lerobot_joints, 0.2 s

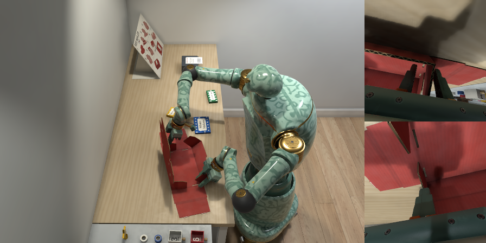R joints 104 33 -95 107 98 -96 106, 565 -122 82, 35 -1 -94, 2 100 0, 0. L joints 97 36 -109 136 65 -107 141, 466 122 32, 63 -1 -78, 2 100 0, 36. Torso joints 208. Base. Camera 745 1021 1389, -15 -69 -71, -97 23 -2
{"right_j1.pos": 104.2, "right_j2.pos": 33.1, "right_j3.pos": -95.1, "right_j4.pos": 106.7, "right_j5.pos": 97.7, "right_j6.pos": -96.1, "right_j7.pos": 106.3, "right_grip.pos": 0, "left_j1.pos": 97.3, "left_j2.pos": 36.0, "left_j3.pos": -109.2, "left_j4.pos": 136.0, "left_j5.pos": 65.3, "left_j6.pos": -107.0, "left_j7.pos": 140.6, "left_grip.pos": 33, "t1.pos": 208.5, "forward.pos": 0.0, "left.pos": 0.0, "turn_left.pos": 0.0}

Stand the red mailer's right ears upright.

{"right_j1.pos": 103.2, "right_j2.pos": 32.9, "right_j3.pos": -95.3, "right_j4.pos": 106.0, "right_j5.pos": 96.7, "right_j6.pos": -95.3, "right_j7.pos": 105.6, "right_grip.pos": 0, "left_j1.pos": 97.1, "left_j2.pos": 36.2, "left_j3.pos": -109.1, "left_j4.pos": 135.4, "left_j5.pos": 64.9, "left_j6.pos": -106.2, "left_j7.pos": 139.7, "left_grip.pos": 33, "t1.pos": 207.8, "forward.pos": -0.1, "left.pos": 0.0, "turn_left.pos": 0.0}
